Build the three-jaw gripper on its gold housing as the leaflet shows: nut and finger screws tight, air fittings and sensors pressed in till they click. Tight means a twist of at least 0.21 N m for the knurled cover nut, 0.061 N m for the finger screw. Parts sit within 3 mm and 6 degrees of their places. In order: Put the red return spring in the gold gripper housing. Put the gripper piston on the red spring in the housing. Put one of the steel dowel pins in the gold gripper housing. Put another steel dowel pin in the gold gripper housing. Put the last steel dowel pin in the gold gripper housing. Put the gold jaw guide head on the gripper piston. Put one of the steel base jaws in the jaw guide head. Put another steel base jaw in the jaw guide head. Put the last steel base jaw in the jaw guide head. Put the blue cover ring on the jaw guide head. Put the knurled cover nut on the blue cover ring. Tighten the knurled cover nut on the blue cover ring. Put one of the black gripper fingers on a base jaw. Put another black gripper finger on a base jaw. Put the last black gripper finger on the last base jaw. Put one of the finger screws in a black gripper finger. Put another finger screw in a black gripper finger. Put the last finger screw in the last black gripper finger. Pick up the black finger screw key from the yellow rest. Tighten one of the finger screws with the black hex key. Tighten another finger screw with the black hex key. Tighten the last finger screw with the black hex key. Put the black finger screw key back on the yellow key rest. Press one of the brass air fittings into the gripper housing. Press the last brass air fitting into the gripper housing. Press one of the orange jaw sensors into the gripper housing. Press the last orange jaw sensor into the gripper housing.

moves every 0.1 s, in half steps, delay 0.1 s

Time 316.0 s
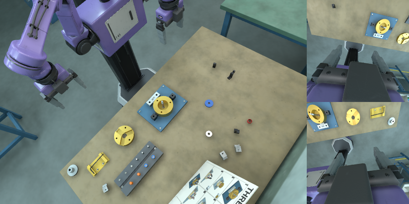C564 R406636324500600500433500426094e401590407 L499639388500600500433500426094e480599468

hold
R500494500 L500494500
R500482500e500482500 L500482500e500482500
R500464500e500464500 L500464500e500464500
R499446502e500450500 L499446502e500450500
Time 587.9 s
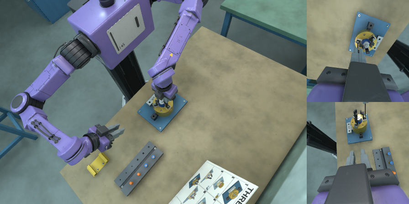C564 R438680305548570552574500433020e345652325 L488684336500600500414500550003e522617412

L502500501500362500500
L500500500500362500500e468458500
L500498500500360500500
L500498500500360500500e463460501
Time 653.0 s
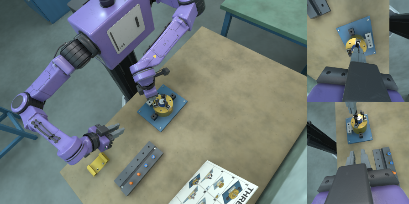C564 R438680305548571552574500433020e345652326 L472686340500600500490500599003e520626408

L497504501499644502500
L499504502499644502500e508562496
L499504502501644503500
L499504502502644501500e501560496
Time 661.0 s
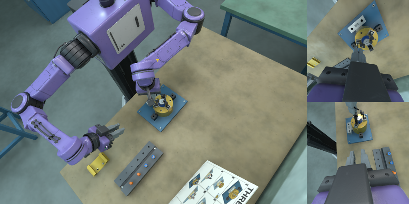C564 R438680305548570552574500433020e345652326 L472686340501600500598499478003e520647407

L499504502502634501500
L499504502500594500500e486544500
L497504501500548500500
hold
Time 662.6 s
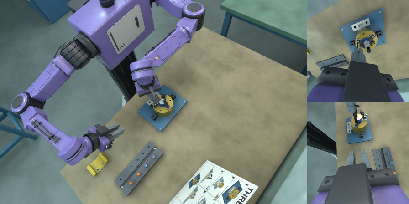C564 R438680305548570552574500433020e345652325 L471685340500600499588500547003e522637408

L500498500500360500500e494446501
L500500500500360500500
L500500500499360502500e492450504
L501498498499360502500
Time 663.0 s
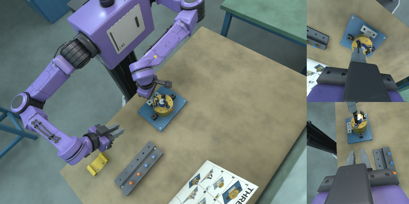C564 R438680305548570552574500433020e345652326 L471685340500600500532500595003e521629408

L500500500499362502500e487448505
L500498500500360500500
L502500501502360501500e479450505
L502500501502360501500
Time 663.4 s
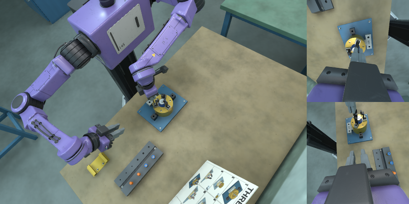C564 R438680305548570552574500433020e345652325 L471685340501600500439501579003e517616409

L502500501499360502500e475450507
L502500501500362500500
L500498500499362502500e467452506
L500498500499360502500
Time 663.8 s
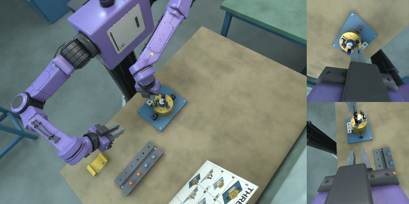C564 R438680305548571552574500433020e345652325 L472685340500600500400500505003e512607410

L500498500500360500500e458454508
L502500501500360500500
L502500501500360500500e452460506
L502500501499368502500e459468506
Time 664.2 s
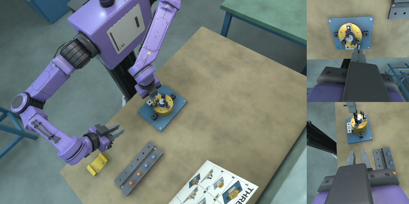C564 R438680305548570552574500433020e345652325 L472685340500600500432500426003e504599412

L500500500499410502500
L500500500500456500500
L502500501
hold
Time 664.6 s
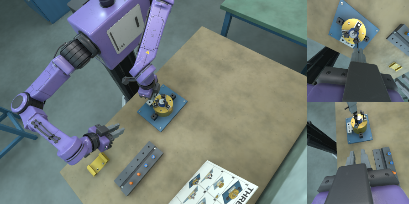C564 R438680305548570552574500433020e345652325 L472685340500600500466500406003e500597412

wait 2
L500502500
L500504500
L500508500
L500510500
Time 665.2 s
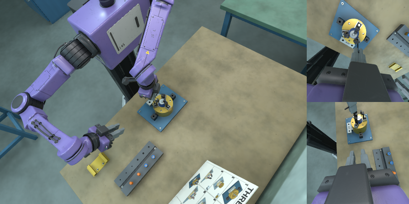C564 R438680305548570552574500433020e345652326 L472685340500600500466500406003e500597412

hold
hold
hold
L500502500500546500500e526516498
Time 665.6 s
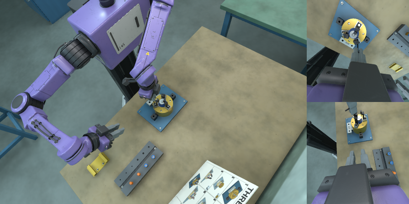C564 R438680305548570552574500433020e345652326 L472686340500600500466500406003e500597412

L500502500500592500500
L500502500500626500500e553542493
L500502500502632501500
L500502500502634501500
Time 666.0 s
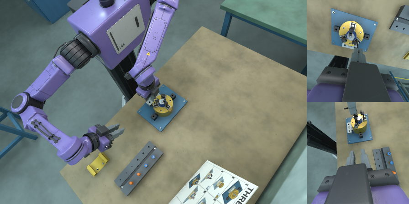C564 R438680305548571552574500433020e345652326 L472686340501600500422500437003e507603411

L498502499500634500500e543550493
L498502499499634502500
L498502499499634502500e539556493
L500502500500634500500
